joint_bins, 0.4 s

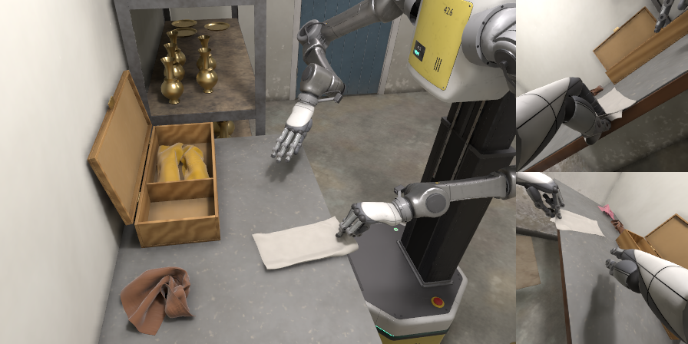R joints 42 46 -80 129 18 -57 51, 461 -36 68, 3 3 -100, 64 77 4, 39, tips 30 105 101, 29 155 105, 5 166 110, -19 156 105. L joints -35 6 -13 119 -29 -13 31, 405 286 10, 58 3 -81, -81 -4 -58, 0, tips 17 -39 135, 18 -59 137, 7 -47 80, -11 -43 71. Torso joints 788. Base. Camera 710 925 742, -9 -78 -61, -99 12 0

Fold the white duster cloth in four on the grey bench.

128 128 128 128 128 128 128 96 128 128 128 128 128 128 128 128 128 128 128 128 128 129 127 130 128 126 128 0 129 123 127 129 134 126 128 128 128 128 128 128 128 128 128 128
